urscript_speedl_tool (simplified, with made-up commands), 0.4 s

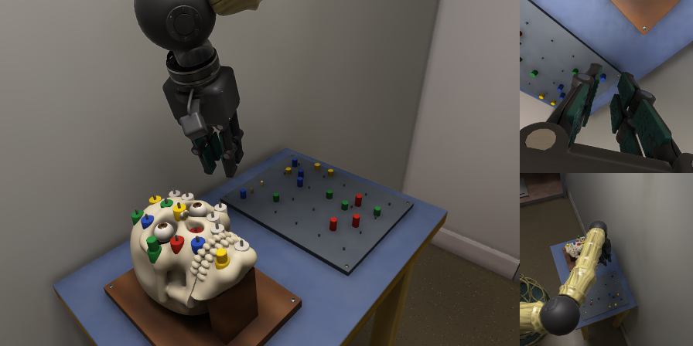R -71 286 496, 10 96 26, -94 0 34, 23. Camera 414, -3 54 84, 100 5 0

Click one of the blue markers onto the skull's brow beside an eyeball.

speedl(in_tool([-0.107, 0.009, 0.175, -0.01, -0.28, -0.01]), a=5)
rq_move(203)
